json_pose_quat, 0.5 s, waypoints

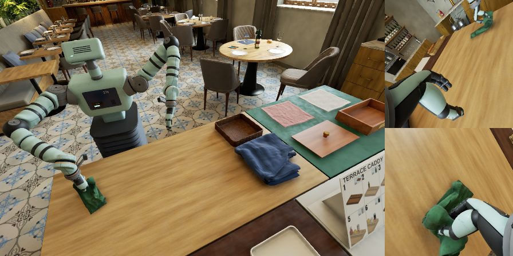R 506 -130 54, -52 -25 -82, 75 34 -57, 6, tips 13 24 106, 18 43 106, 3 43 105. L 325 361 181, 0 0 -100, -96 29 0, 48, tips 12 -9 105, 18 -70 105, 4 -70 105. Base. Camera 1218 313 853, -77 16 -62, 25 97 -6
{"right": {"position": [0.506, -0.130, 0.054], "rotation": [0.159, -0.516, -0.803, 0.255], "gripper": 0.006, "thumb": [0.013, 0.024, 0.106], "index": [0.018, 0.043, 0.106], "middle": [0.003, 0.043, 0.105]}, "left": {"position": [0.325, 0.361, 0.181], "rotation": [0.002, 0.594, -0.804, 0.000], "gripper": 0.048, "thumb": [0.012, -0.009, 0.105], "index": [0.018, -0.070, 0.105], "middle": [0.004, -0.070, 0.105]}, "base": [0.000, 0.000, 0.000]}

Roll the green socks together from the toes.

{"right": {"position": [0.496, -0.135, 0.052], "rotation": [0.214, -0.466, -0.776, 0.368], "gripper": 0.000, "thumb": [0.018, 0.068, 0.082], "index": [0.015, 0.017, 0.091], "middle": [0.005, 0.030, 0.098]}, "left": {"gripper": 0.049, "middle": [0.004, -0.069, 0.105]}}
